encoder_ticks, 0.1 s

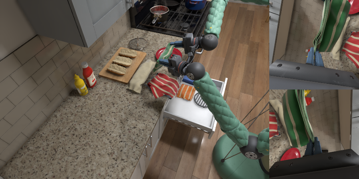R joints 80 47 -99 127 -1 -89 10, 773 -169 714, 95 -16 -26, 25 -6 97, 4. L joints 21 5 -20 118 18 -59 -87, 816 -7 713, 83 -50 -25, -26 5 -97, 4. Torso joints 867. Base. Camera 737 734 1366, 21 -61 -76, -97 -23 -8
2955,2587,919,3497,2032,1038,2161,4,2284,2104,1816,3388,2258,1382,1059,4,867,0,0,2048

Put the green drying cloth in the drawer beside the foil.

2956,2587,918,3497,2032,1038,2160,0,2284,2104,1817,3389,2257,1382,1060,3,867,-23,-45,1996
